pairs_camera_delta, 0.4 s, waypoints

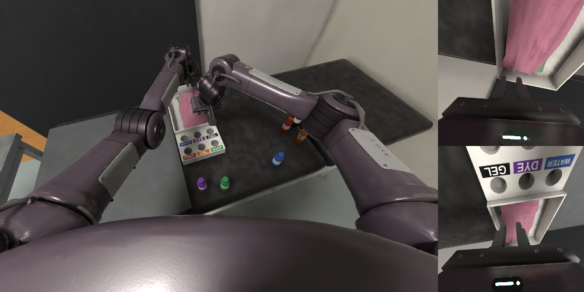R -71 -150 685, -24 12 96, -94 23 -26, 21. L -143 -315 786, 0 10 99, -93 36 -4, 21. Base. Camera 618, 0 -52 -85

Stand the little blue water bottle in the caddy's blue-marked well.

R: position x=+0 y=-49 z=-79 | L: position x=+0 y=-49 z=-78 | base forward=+0 left=+0 turn_left=+0.0
